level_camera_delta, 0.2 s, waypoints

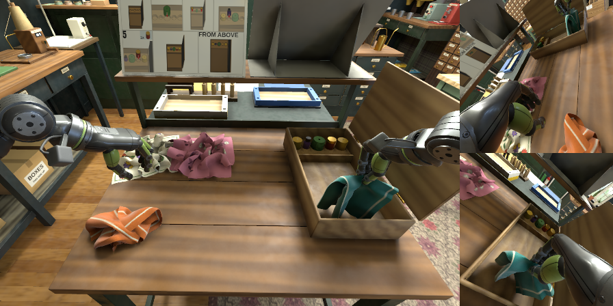R 334 380 364, -1 100 0, 2 0 100, 0, tips 14 35 124, 21 50 126, 2 49 126, -13 47 121, -28 49 110. L -219 363 362, 7 100 7, -77 10 -63, 26, tips 16 -26 124, 21 -67 126, 4 -67 125, -13 -68 122, -28 -70 109. Base. Head 0 40. Camera 538, 1 65 76, 100 -1 0

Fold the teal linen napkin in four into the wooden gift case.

R501529536501499500500t505532486i498482492m503490494r500501500l500500500 L500500500500501500501t500500500i500499500m500500501r500500500l500501500 B500500500
